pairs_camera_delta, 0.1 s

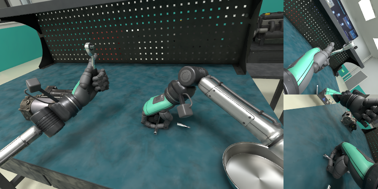R 48 114 506, 12 80 59, -97 -5 25, 0, tips 18 36 104, 19 52 106, 6 43 71, -10 40 63, -21 39 57. L -85 -66 463, 95 -32 2, 22 61 -76, 0, tips 65 -96 79, 22 -39 59, 6 -40 52, -12 -38 51, -29 -47 62. Head 19 13. Camera 1156, -10 -85 -51

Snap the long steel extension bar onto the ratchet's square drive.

R: position x=+0 y=+1 z=+0 thumb thumb_x=+2 thumb_y=+16 thumb_z=-9 index index_x=+4 index_y=-17 index_z=-12 middle middle_x=+0 middle_y=+0 middle_z=-3 ring ring_x=+0 ring_y=+0 ring_z=-2 little little_x=+1 little_y=+0 little_z=-2 | L: position x=+0 y=+0 z=+0 rotation rx=+0.0 ry=-0.1 rz=+0.1 thumb thumb_x=+0 thumb_y=+0 thumb_z=+0 index index_x=+0 index_y=-1 index_z=-1 middle middle_x=-1 middle_y=-3 middle_z=+2 ring ring_x=+0 ring_y=-1 ring_z=-2 little little_x=+0 little_y=-1 little_z=+0 | head pan=+0.0 tilt=+0.1
